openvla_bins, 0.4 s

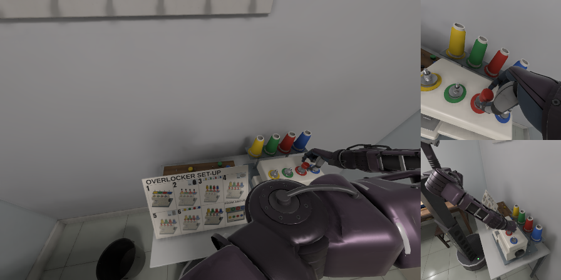R 407 104 594, -24 67 70, -2 -72 69, 19, tips 13 17 105, 13 61 106, 6 36 58, -8 35 50, -18 34 46. Base. Head -45 46. Camera 751, 0 -69 -72

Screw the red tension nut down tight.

113 136 119 130 162 96 58 128 128 128 128 128 128 128 128 129 128 128 129 128 128 128 128 128 128 128 128
